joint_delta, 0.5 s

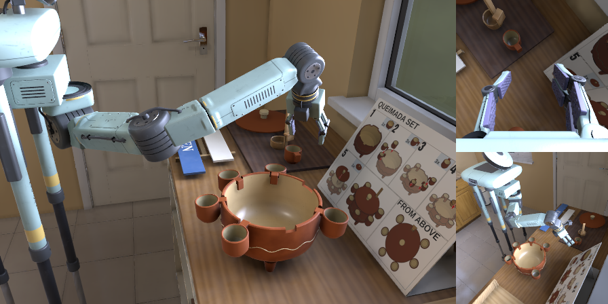R joints 57 101 -70 62 -70 93 -41, 846 -184 181, 28 37 -88, 79 -61 0, 70. Torso joints 610. Base. Camera 420 -1077 629, 20 86 -47, 97 -22 1

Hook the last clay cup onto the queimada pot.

R397479482435505548326500 B500500500
